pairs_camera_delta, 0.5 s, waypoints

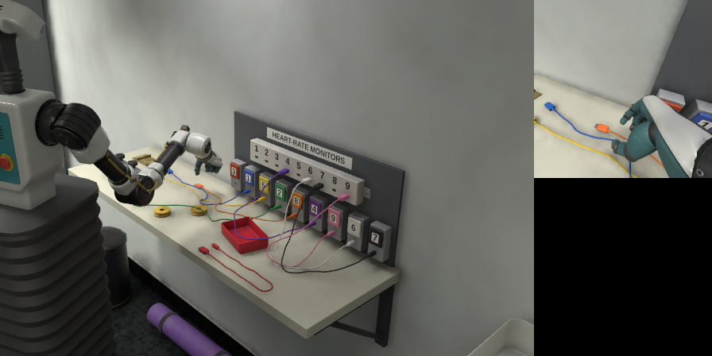R -244 -28 2194, -38 65 66, 70 -27 66, 18, tips 15 23 124, 15 70 125, 6 43 74, -10 40 66, -21 39 59. Base. Camera 1829, 1 -91 -41

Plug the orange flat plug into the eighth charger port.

position x=+7 y=+27 z=+45 rotation rx=+1.8 ry=+1.2 rz=+1.5 grip=+1 thumb thumb_x=+0 thumb_y=+0 thumb_z=+0 index index_x=+0 index_y=+0 index_z=+0 middle middle_x=+0 middle_y=+0 middle_z=+0 ring ring_x=+0 ring_y=+0 ring_z=-1 little little_x=+0 little_y=+0 little_z=+0 | base forward=+0 left=+0 turn_left=+0.0
